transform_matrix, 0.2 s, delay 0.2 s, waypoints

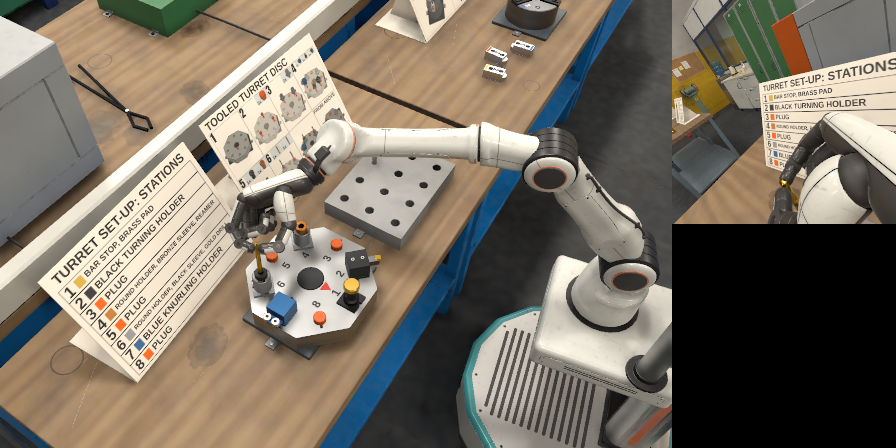R 775 386 197, -19 83 -52, 98 21 -1, 0, tips 24 52 154, 26 78 156, 9 64 89, -14 60 80, -31 59 72. Base. Camera 329 1000 1223, 25 -57 -78, -92 -40 -1
matrix: -0.099 0.977 -0.190 0.775 0.512 0.214 0.832 0.386 0.853 -0.015 -0.522 0.197; gripper: 0.000; thumb: 0.024 0.052 0.154; index: 0.026 0.078 0.156; middle: 0.009 0.064 0.089; ring: -0.014 0.060 0.080; little: -0.031 0.059 0.072
base: 0.000 0.000 0.000

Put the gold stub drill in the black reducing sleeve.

matrix: -0.095 0.977 -0.192 0.775 0.507 0.214 0.835 0.386 0.857 -0.018 -0.515 0.189; thumb: 0.025 0.060 0.150; index: 0.027 0.072 0.153; middle: 0.009 0.065 0.089; ring: -0.015 0.060 0.080; little: -0.030 0.059 0.072
